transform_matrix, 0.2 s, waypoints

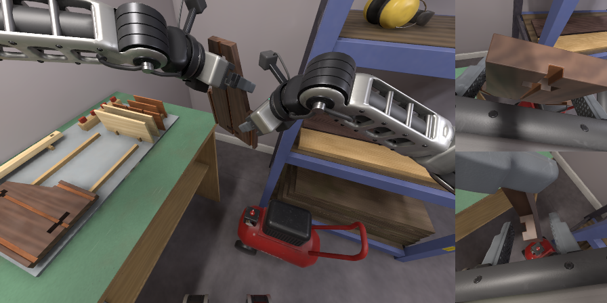R 458 -61 189, 56 36 -75, 69 -70 19, 49. L 508 -10 274, 60 -59 -54, -71 -71 0, 103. Base. Head 0 49. Camera 118 0 458, 66 0 -75, 0 -100 0
right matrix: 0.455 0.693 0.559 0.458 0.624 -0.696 0.356 -0.061 0.636 0.187 -0.749 0.189; gripper: 0.049
left matrix: 0.384 -0.706 0.596 0.508 -0.383 -0.709 -0.592 -0.010 0.840 -0.001 -0.543 0.274; gripper: 0.103
base: 0.000 0.000 0.000
head: 0.000 0.851

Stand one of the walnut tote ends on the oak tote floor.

right matrix: 0.455 0.692 0.560 0.468 0.622 -0.697 0.356 -0.055 0.637 0.186 -0.748 0.176
left matrix: 0.383 -0.706 0.596 0.508 -0.382 -0.708 -0.593 -0.010 0.841 -0.001 -0.541 0.274; gripper: 0.094
